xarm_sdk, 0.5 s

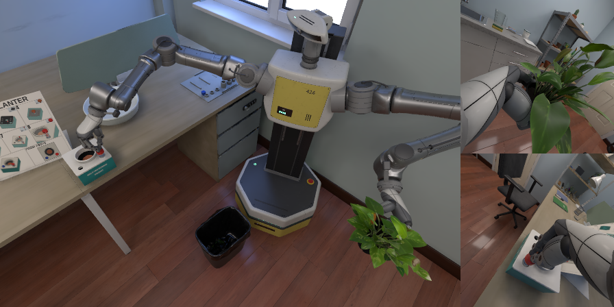R 584 -714 880, 1 0 -100, 92 -38 1, 0, tips 18 45 134, 25 55 135, 6 53 134, -11 45 65. L 618 335 982, 78 -45 -43, -50 -87 0, 71, tips 12 -8 134, 25 -100 137, 8 -92 135, -11 -47 60. Base. Camera 1058 65 1681, -61 -24 -75, -38 93 1
right.set_servo_cartesian([583.5, -713.9, 880.3, 179.7, -0.2, 67.4])
right.set_gripper_position(0)
right.move_thumb(17.6, 44.6, 133.9)
right.move_index(25.4, 55.0, 135.3)
right.move_middle(6.4, 53.4, 134.5)
right.move_ring(-10.6, 44.5, 65.4)
left.set_servo_cartesian([618.0, 335.5, 982.2, 179.8, -64.4, -29.7])
left.set_gripper_position(585)
left.move_thumb(11.7, -8.4, 133.5)
left.move_index(24.9, -99.9, 137.3)
left.move_middle(7.6, -92.1, 135.1)
left.move_ring(-10.7, -47.0, 60.2)
base.move(0.0, 0.0, 0.0)

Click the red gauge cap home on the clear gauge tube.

right.set_servo_cartesian([582.1, -713.5, 857.5, 180.1, -0.1, 67.4])
right.move_thumb(19.6, 60.5, 127.8)
right.move_index(23.4, 45.9, 132.3)
right.move_middle(5.5, 46.3, 131.4)
right.move_ring(-10.6, 45.6, 61.9)
left.set_servo_cartesian([618.4, 336.1, 982.0, 179.8, -64.4, -29.6])
left.set_gripper_position(459)
left.move_thumb(5.7, -24.3, 132.7)
left.move_index(24.9, -99.8, 137.3)
left.move_middle(8.1, -78.1, 133.2)
